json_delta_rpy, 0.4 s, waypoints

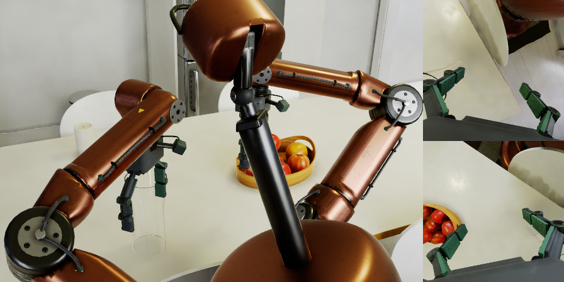R 371 -451 975, 0 0 -100, 0 100 0, 138. L 504 -85 982, 0 0 -100, 0 100 0, 138. Camera 4 773 1618, 34 -84 -43, -93 -37 0

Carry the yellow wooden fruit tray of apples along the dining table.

{"right": {"position": {"x": 5.6, "y": -38.1, "z": 7.3}, "rotation": {"roll": -0.1, "pitch": -1.8, "yaw": -1.6}, "grip": 0.66}, "left": {"position": {"x": -11.4, "y": -51.3, "z": 6.0}, "rotation": {"roll": -7.5, "pitch": -1.0, "yaw": 5.2}, "grip": 0.67}}
